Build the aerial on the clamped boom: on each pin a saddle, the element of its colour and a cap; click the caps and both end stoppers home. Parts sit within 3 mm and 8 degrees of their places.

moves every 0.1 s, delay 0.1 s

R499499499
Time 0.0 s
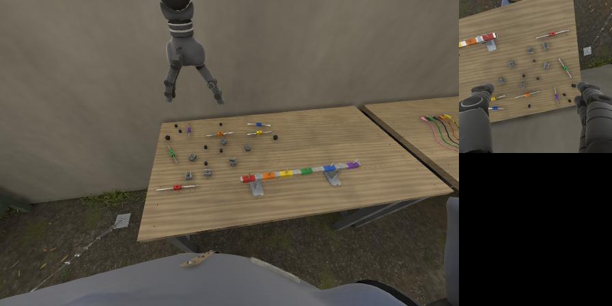C551 R467579371500600499401500515152t500408677i515590678m485590678e568468330

B499504500
B496513500
B491526500
B487539500
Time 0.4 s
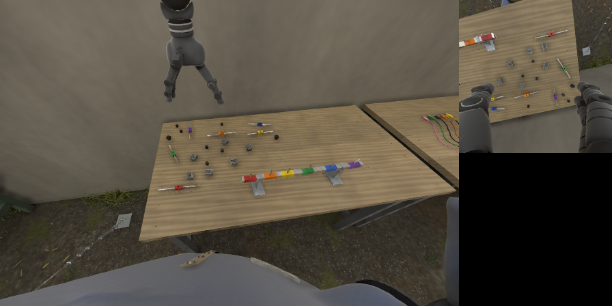C551 R466579371499600499401499515152t500408677i515590678m485590678e567468330

B484549500
B482556500
B481560500
B481560500
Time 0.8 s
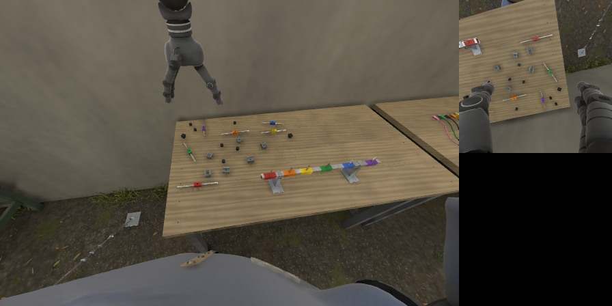C551 R466579371500600499401500515152t500408677i515590678m485590678e570468331

B482557500
B483551500
B486542500
B490530501
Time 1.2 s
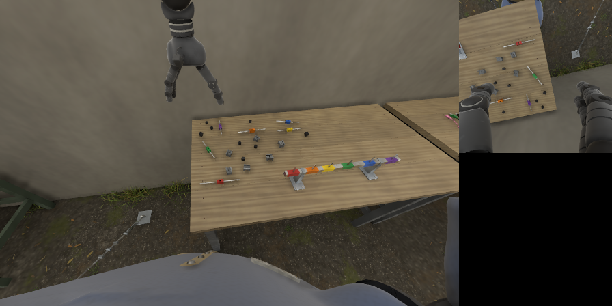C551 R467579371500600499401500515152t500408677i515590678m485590678e572468331

B495517501
hold
hold
hold
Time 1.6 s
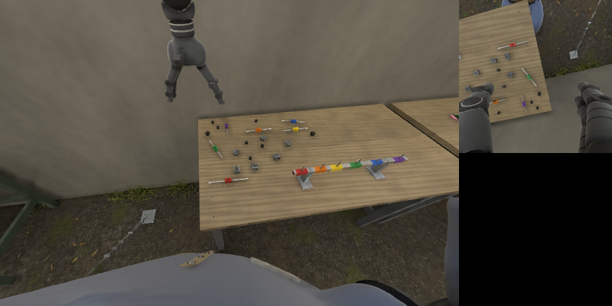C551 R468579372500600499401500515152t500408677i515590678m485590678e569468330

hold
hold
hold
hold
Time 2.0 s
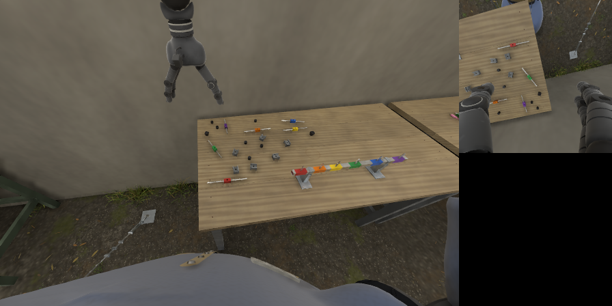C551 R467579371500600499401500515152t500408677i515590678m485590678e568468330

hold
hold
hold
hold
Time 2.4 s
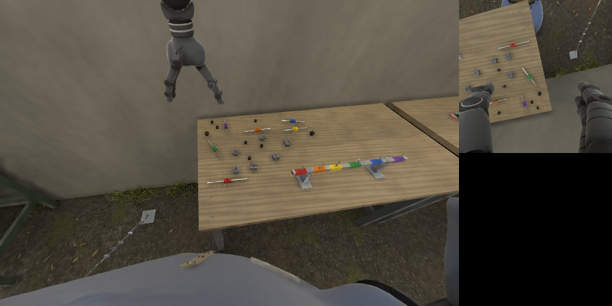C551 R467579371500600499401500515152t500408677i515590678m485590678e568468330

R498496499
R499491499e500494501
R499485499e500487502
R499480499e500482502
R498477499e499480501
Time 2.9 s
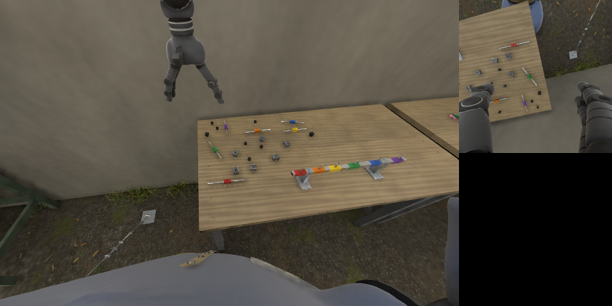C551 R467578371500600499401500515152t500408677i515590678m485590678e568468330

R498473499e499478499
R499474499e499479500
R499477498e500481501
R499480499e500482502
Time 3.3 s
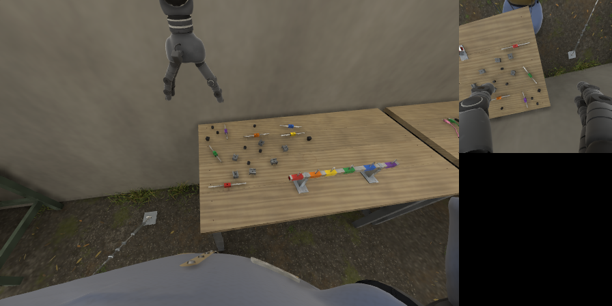C551 R467577371500600499401500515152t500408677i515590678m485590678e568467329

R498479499e499481502
R498478499e499480502
R498477499e499480502
R499478499e500480501
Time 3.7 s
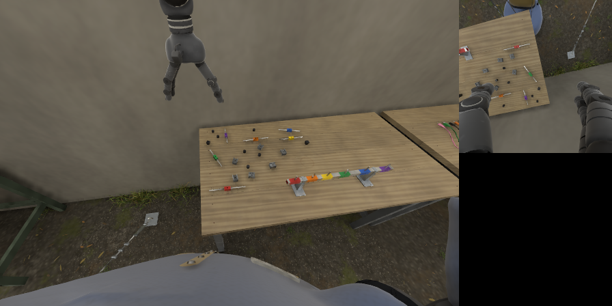C551 R467577371500600499401500515152t500408677i515590678m485590678e568467329

R499479499e500481501
R499480499e500482502
R498480498e499482502
R498479498e499481502
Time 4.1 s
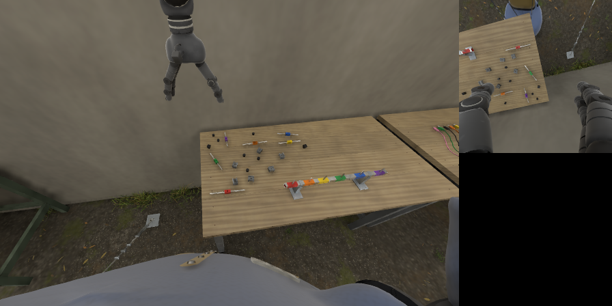C551 R467577371500600499401500515152t500408677i515590678m485590678e568467330

R498478499e499480501
R499477499e500480501
R499478499e500481502
R499479499e500481502
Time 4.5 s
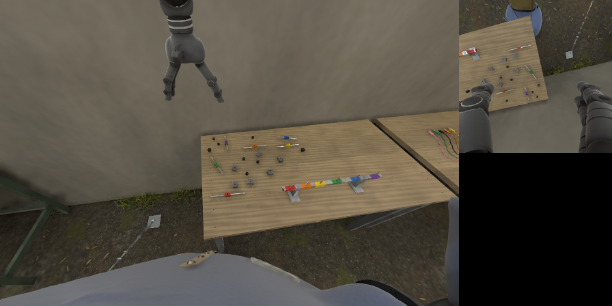C551 R467577371500600499401500515152t500408677i515590678m485590678e568467329

R498479499e499481502
R498482498e499483503
R498487498e499486504
R499492499
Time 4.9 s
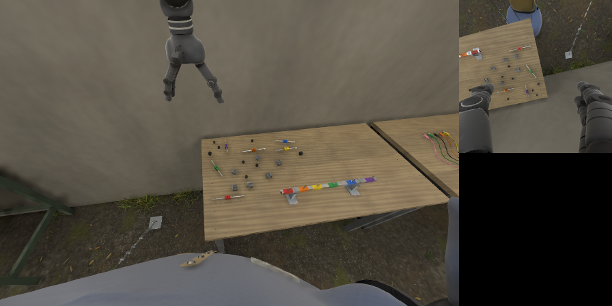C551 R467578371500600499401500515152t500408677i515590678m485590678e568467330

R499497499
hold
hold
hold
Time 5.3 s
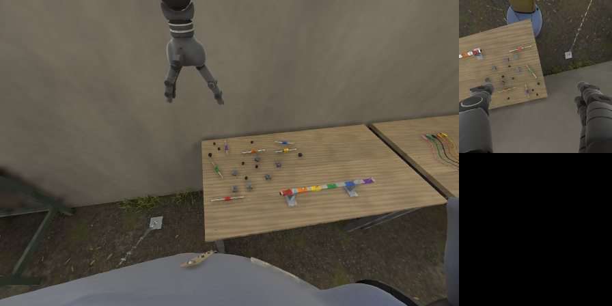C551 R467579371500600499401500515152t500408677i515590678m485590678e568468330

R498500499t500501500i500499500m500499500
R501509499500499500500t500509500i500491500m500491500
R505520500500497500500t500512500i500488500m500488500
R512537502500492500500t500511499i500489499m500489499
R517551503501485500500t500508499i500490499m500490499e511522516
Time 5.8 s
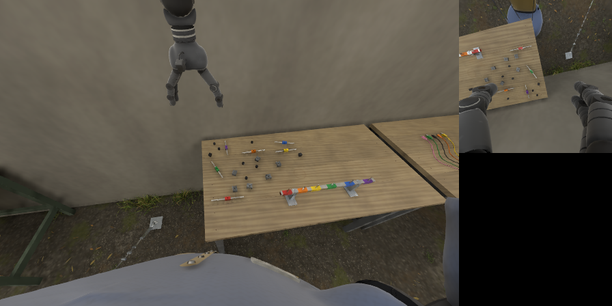C551 R469585371500600499401500512138t500419677i515579679m485579679e571472334

R519559503501479500500t500506500i500489500m500489500e510523516
R519559502501476500500t500506500i500488500m500488500e509524515
R518559501500475500500t500506500i500488500m500488500e509527516
R519559501500475500500t500507500i500488500m500488500e508528516
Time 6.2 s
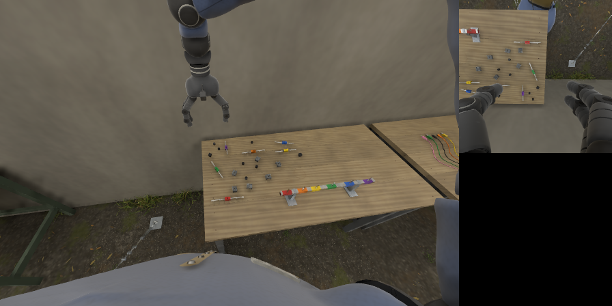C551 R476607373500600500401500485119t500426677i515568678m485568678e573480338

R519559502501475500500t500508500i500488500m500488500e506529516
R519560502501475500500t500509500i500488500m500488500e505530516
R519559503501475500500t500509500i500488500m500488500e504529515
R519559503500475500500t500509500i500488500m500488500e503531515
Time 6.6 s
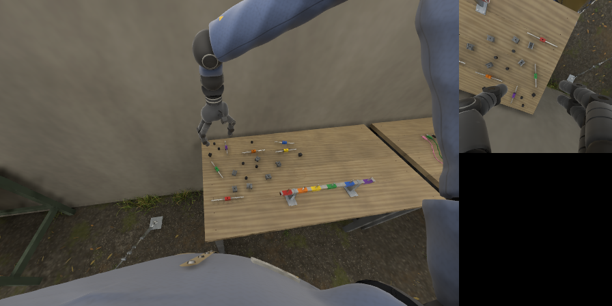C551 R485632374500600500413500450094t500436677i515553678m485553678e576491344

R519559502500476500500t500510500i500488500m500488500e502532515
R519559502501476500500t500510500i500488500m500488500e501533514
R520560503501475500500t500511500i500489500m500489500e500534514
R520560503501475500500t500512500i500495500m500495500e500535513
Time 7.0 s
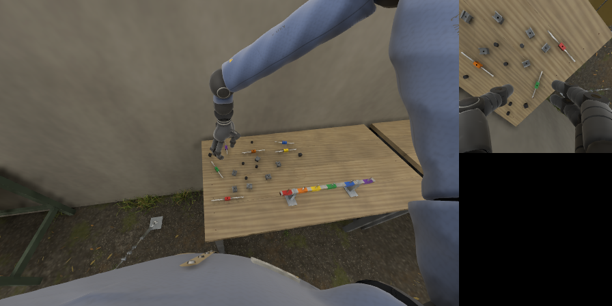C551 R493658375500600499437499423068t500448677i515538678m485538678e576504350

R520559503501476500500t500512500i500496500m500496500e499536513
R519558502501477500500t500512500e501539512
R516550502501483500500t500504499i500495499m500495499e512546511
R512541501501491500500t500515496i500487497m500487497e522554509
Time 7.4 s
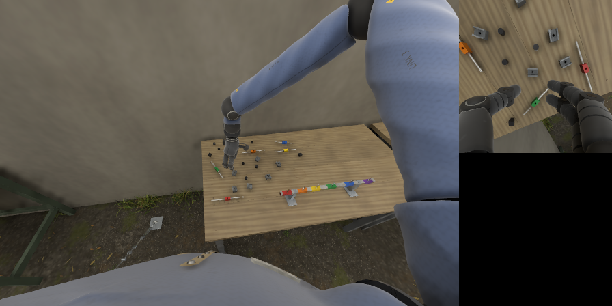C551 R503687377500600500471500404045t500464677i515531678m485531678e577523357

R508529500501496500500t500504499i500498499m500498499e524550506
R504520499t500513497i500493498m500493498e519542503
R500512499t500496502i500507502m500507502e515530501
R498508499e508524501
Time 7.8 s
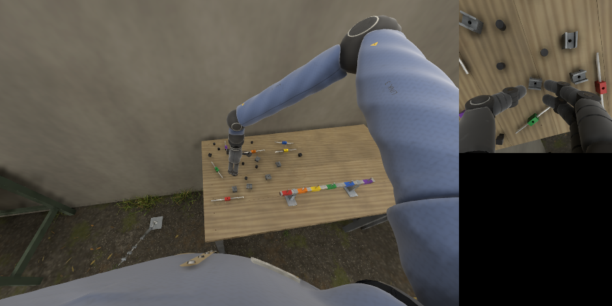C551 R506699377500600500477500403030t500472675i515525676m485525676e584538358

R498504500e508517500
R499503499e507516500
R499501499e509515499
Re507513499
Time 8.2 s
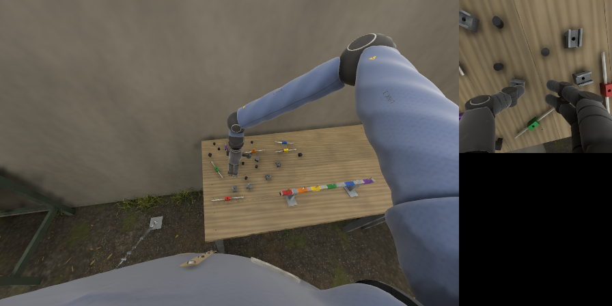C551 R506702377500600500476500403040t500468676i515530678m485530678e588546358

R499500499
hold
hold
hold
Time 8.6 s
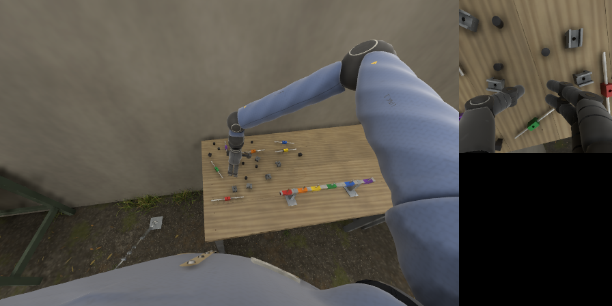C551 R505701377500600500476500403040t500468676i515530678m485531678e590548358

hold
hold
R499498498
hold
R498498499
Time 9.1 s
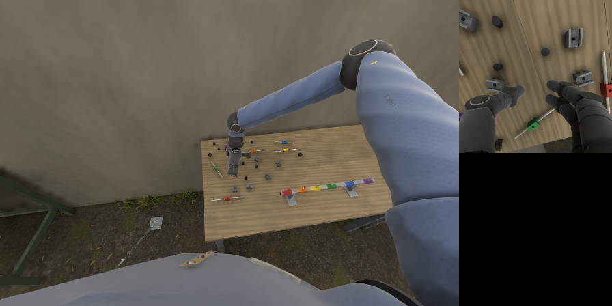C551 R505701377500600500476500403040t500468676i515530678m485531678e590548358

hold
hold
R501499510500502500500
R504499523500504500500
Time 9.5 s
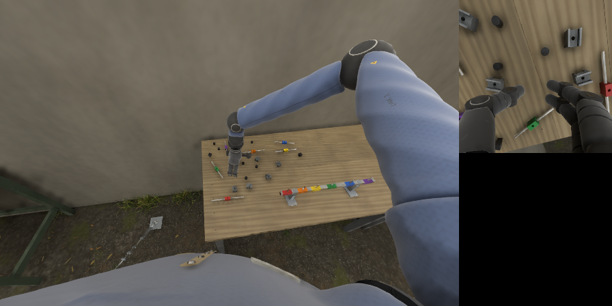C551 R505701377500600500476500403040t500468676i515531678m485531678e590548358

R506499537500506500500
R507500543500507500500
R506500537500506500500
R503499525500504500500e493502502
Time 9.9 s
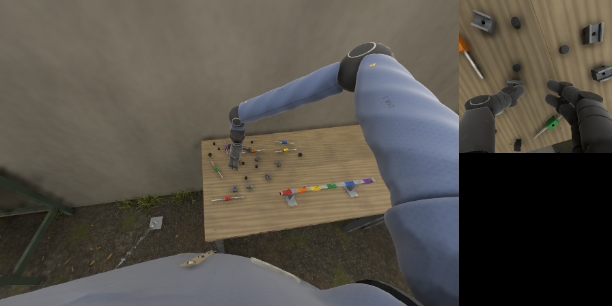C551 R508701391500600500469500405040t500468676i515531678m485531678e590550358

R501498515e494501501
R501498510501501499500
R501500504
R500497504501501500500
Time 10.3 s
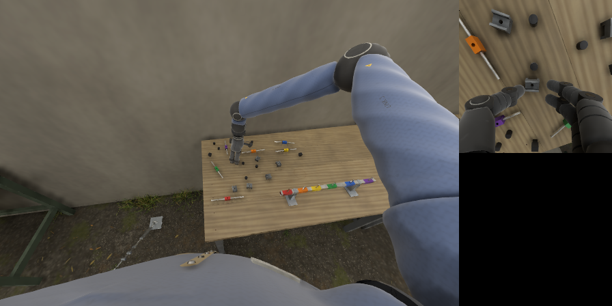C551 R509701399500600499465499406040t500468676i515531678m485531678e588549358

R499500501
hold
hold
hold
R499502500
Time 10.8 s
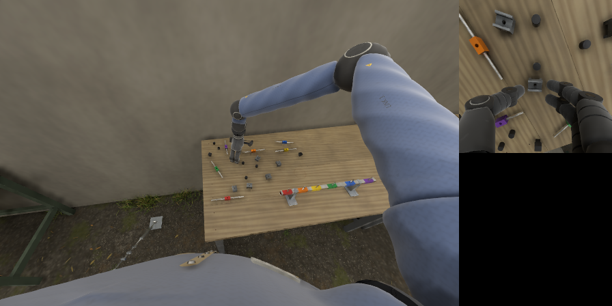C551 R509700400500600500464500407040t500468676i515531678m485531678e588549358

R500507500
R500513500500499500500
R499516500t500504500i500496500m500496500
R499514499t500505500i500495500m500495500
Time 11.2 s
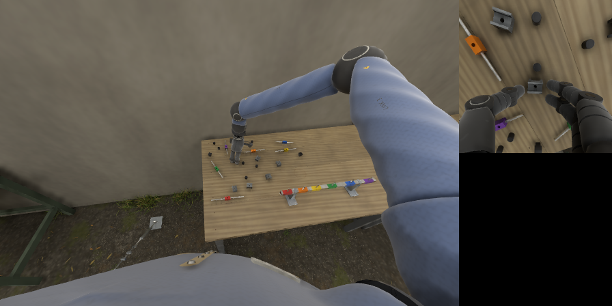C551 R510704401500600500465500406040t500468676i515531678m485531678e587552359

R499509499i500495500m500495500
R499504499t500505500i500495500m500495500
Rt500505500i500495500m500495500
Rt500499500i500499500m500495500
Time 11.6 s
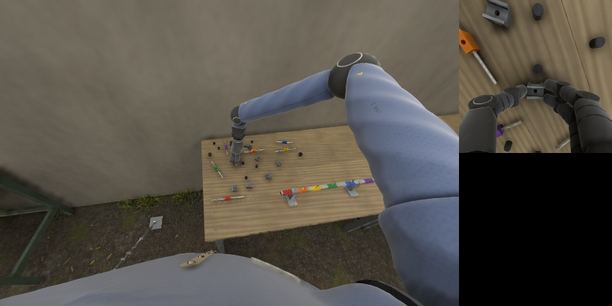C551 R510709400500600500465500406029t500473677i515525678m485525678e587555359

Rt500502499i500498499m500498499
Rt500506498i500496498m500497498
Rt500510497i500494498m500496498
R500497499m500495498
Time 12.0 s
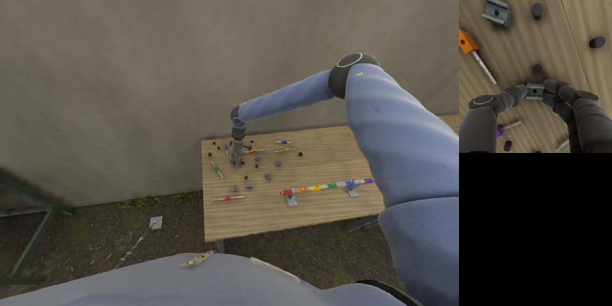C551 R510709400500600500465500406028t500473677i515524678m485524678e587555359

R502489496t500508498
R507479491
R520473476500496500500t500507498m500494499e527476492
R535472462500493500500e539472487
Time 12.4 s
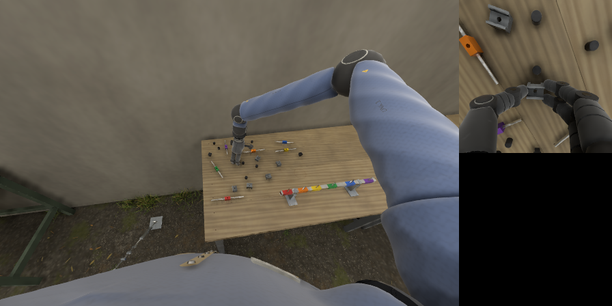C551 R511705399500600500465500406027t500474676i515524678m485524678e590552358

R543473454500490500500e547471482
R544476453499489500500e549475479
R544476453499488500500e546475477
R544476453499488499500
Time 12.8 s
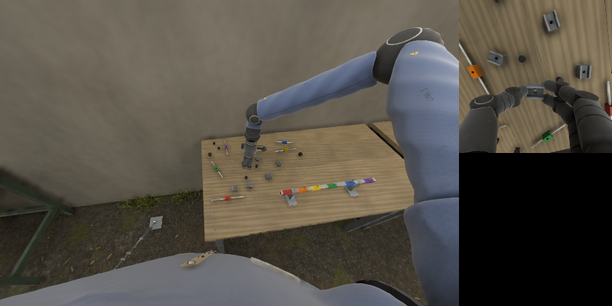C551 R528694382500600501477501403027t500474676i515524678m485524678e608539351

R543476452499488499500
R543477452499488499500
R544477453499488499500e546478466
R544477453499488500500e545478462
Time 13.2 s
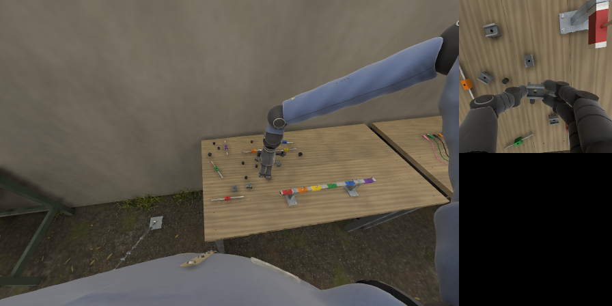C551 R546684363500600501495501400027t500474676i515524678m485524678e628529339

R543477453499489500500e546480458
R541479455498490499500e545487457
R534485463499492499500e545506459
R525494473499495499500e543525465
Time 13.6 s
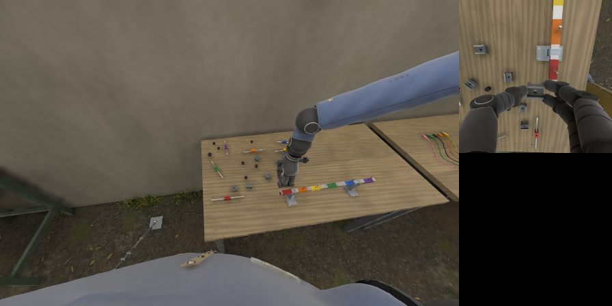C551 R565675344499600501511501401027t500474676i515524678m485524678e647520322

R515504483e533535476
R507510493e521535487
R501511498e512529494
R499507499e509521495
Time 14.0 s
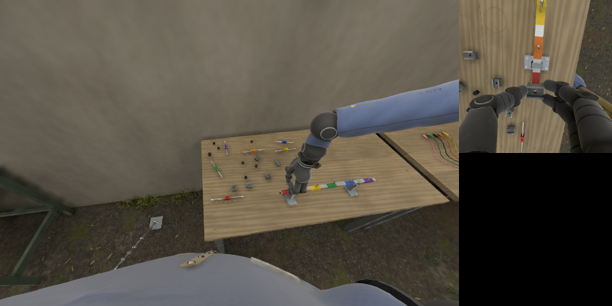C551 R572675337500600500515500401027t500474676i515524678m485524678e660532312

R498504499e506518496
R499502498e508515494
R499501499e507515494
R499501499e506513495
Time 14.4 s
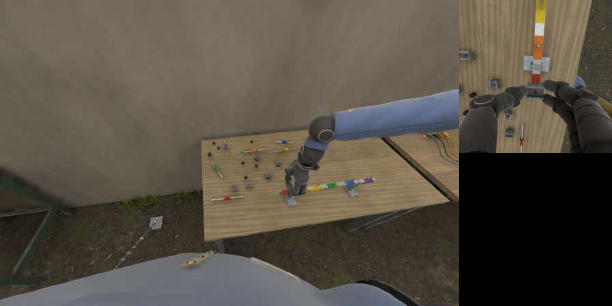C551 R572678336500600500515500401027t500474676i515524678m485524678e663539311

Re505507496
hold
hold
hold
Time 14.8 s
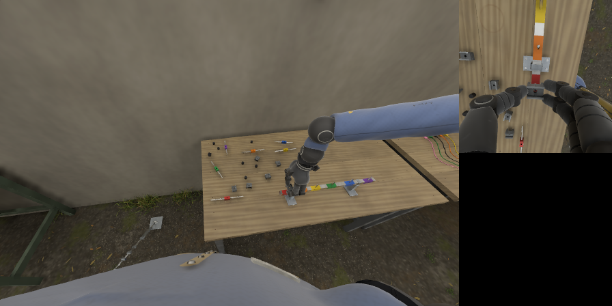C551 R572679336500600500515500401027t500474676i515524678m485524678e664542310

hold
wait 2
R497500498500501500500
R497501498
R497501499
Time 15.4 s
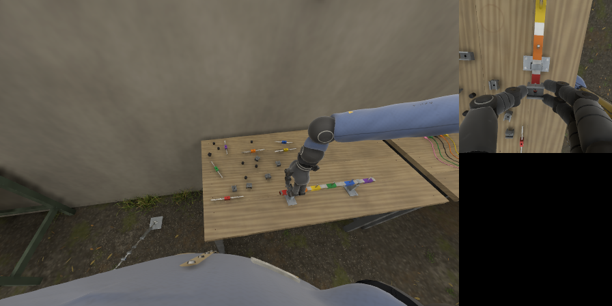C551 R572679336500600500515500401027t500474676i515524678m485524678e664543310

R498502500
R499502499
R499503499
R499504499
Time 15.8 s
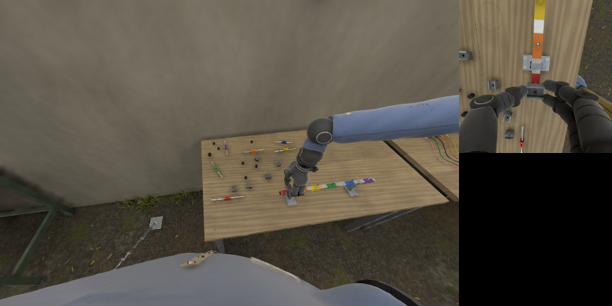C551 R572681336500600500514500401027t500474676i515524678m485524678e663544311

R499505499
R499504499
R499504499
R499505499
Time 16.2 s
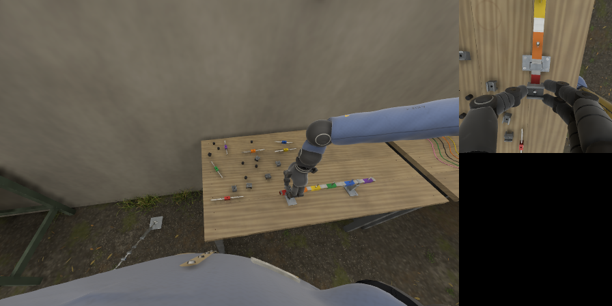C551 R572683336500600500514500401027t500474676i515524678m485524678e663545311

R499505499
R499505499
R499504499
R499504499
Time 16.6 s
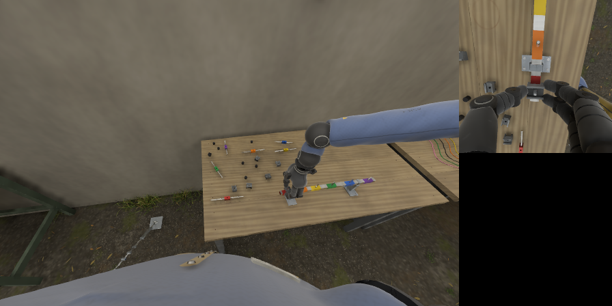C551 R572685336500600500514500401027t500474676i515524678m485524678e663547312

R498504499
R498505499
R499504499
hold
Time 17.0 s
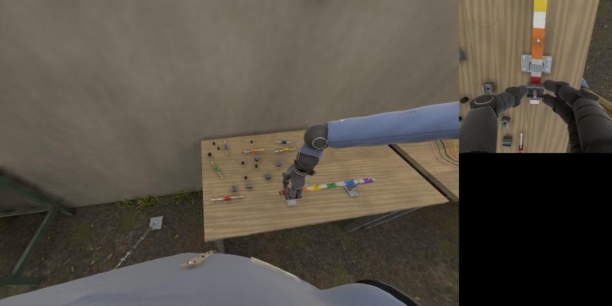C551 R572688336500600500514500401027t500474676i515524678m485524678e663549312

hold
Ri500496499m500494498
Rt500503499i500498500m500497499
Rt500499500i500501500m500501500
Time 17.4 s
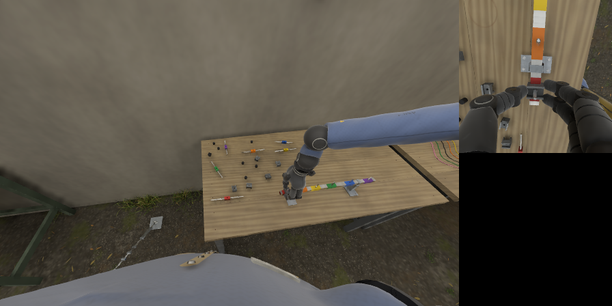C551 R572688336500600500514500401027t500474676i515524678m485524678e663550312

Rt500498500i500502500m500502500
Rt500497500i500503500m500503500
hold
Rt500499500m500502500
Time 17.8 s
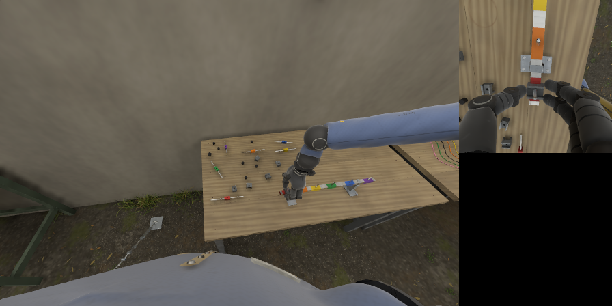C551 R572688336500600500514500401033t500471677i515527678m485526678e663549312

R498491500t500497500i500504500m500505500
R496480500m500504500
R478477503e487487513
R455483508e466488536
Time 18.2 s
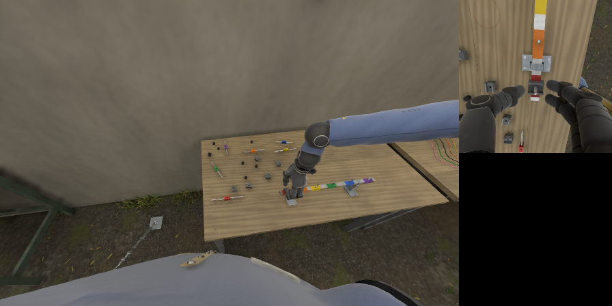C551 R571684336500600500514500401040t500468677i515530678m485531678e663547312

R439495512
R434507514500499499500
R434515513e443518548
R436516512e444516542
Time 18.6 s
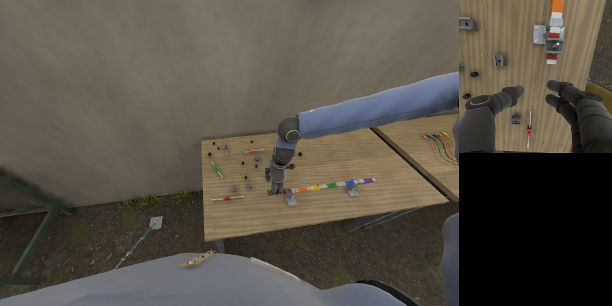C551 R546683341501600500515500401041t500468677i515531678m485531678e644546331

R436516511500499501500e443518537
R435516511e443519533
R438517511
R445515510501499500500
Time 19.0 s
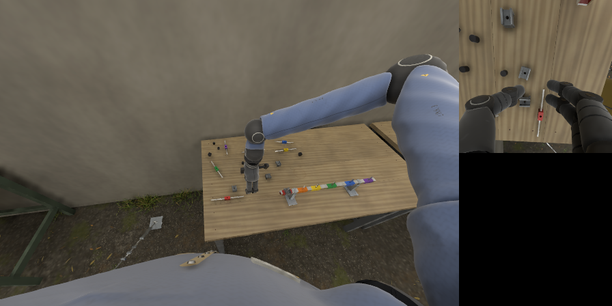C551 R520691346500600499516499401041t500468677i515531678m485531678e617553348

R459514507
R475514504
R490512502
R497510500
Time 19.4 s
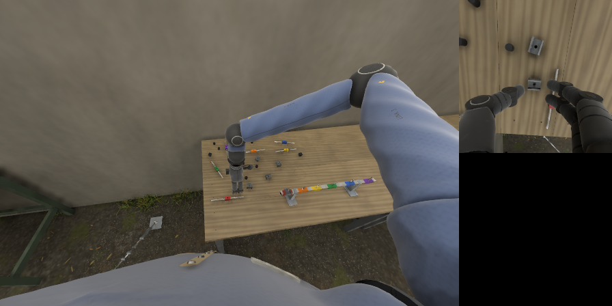C551 R505698349501600500517499401041t500468677i515531678m485531678e601561355

R499506499
R499504499
hold
R498501499
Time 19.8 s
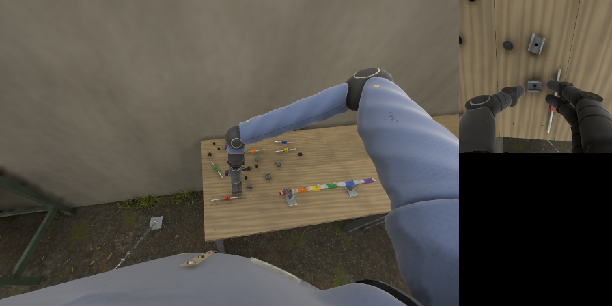C551 R505701349500600500517500401041t500468677i515531678m485531678e599564356

hold
hold
hold
R499502500
R499507500e500504500
